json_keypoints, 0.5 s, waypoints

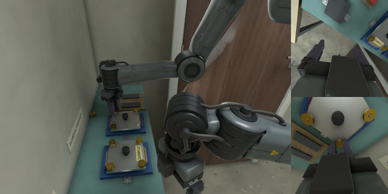R 396 -502 56, 0 0 -100, 86 51 0, 25. L 390 -42 129, 0 0 -100, 0 -100 0, 94. Base. Camera 557 123 517, -40 -75 -53, -88 47 -1
{"right": {"points": [396.0, -502.8, 176.1, 376.8, -513.7, 56.0, 415.1, -490.8, 56.1]}, "left": {"points": [390.2, -41.7, 248.9, 390.2, -98.7, 128.8, 390.2, 15.3, 128.9]}, "base": [0.0, 0.0, 0.000]}

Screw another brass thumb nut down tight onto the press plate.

{"right": {"points": [395.7, -502.9, 175.1, 369.7, -516.8, 55.0, 421.8, -487.9, 55.2]}, "left": {"points": [390.0, -41.6, 249.2, 390.0, -98.6, 129.2, 390.0, 15.4, 129.2]}, "base": [-0.1, -0.1, 0.000]}
